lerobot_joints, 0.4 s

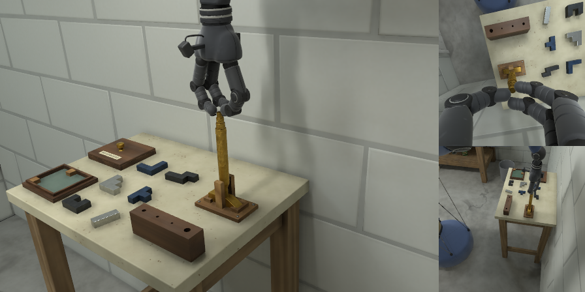R joints 115 15 -125 86 -63 26 89, 866 -53 219, 0 0 -100, 34 94 0, 0, tips 0 -13 158, 15 13 161, -15 4 157. Torso joints 681. Camera 188 -532 509, 74 54 -40, 56 -83 -7
{"j1.pos": 115.5, "j2.pos": 15.1, "j3.pos": -125.3, "j4.pos": 85.8, "j5.pos": -63.5, "j6.pos": 26.4, "j7.pos": 89.4, "grip.pos": 0, "thumb_x.pos": 0.0, "thumb_y.pos": -13.4, "thumb_z.pos": 158.4, "index_x.pos": 15.2, "index_y.pos": 13.4, "index_z.pos": 161.1, "middle_x.pos": -15.2, "middle_y.pos": 3.6, "middle_z.pos": 156.8, "t1.pos": 681.1}

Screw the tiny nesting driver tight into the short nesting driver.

{"j1.pos": 114.6, "j2.pos": 15.8, "j3.pos": -123.7, "j4.pos": 85.7, "j5.pos": -64.9, "j6.pos": 25.5, "j7.pos": 96.4, "grip.pos": 0, "thumb_x.pos": 0.0, "thumb_y.pos": -1.0, "thumb_z.pos": 151.2, "index_x.pos": 15.2, "index_y.pos": -2.5, "index_z.pos": 153.2, "middle_x.pos": -15.2, "middle_y.pos": -0.9, "middle_z.pos": 154.7, "t1.pos": 681.1}
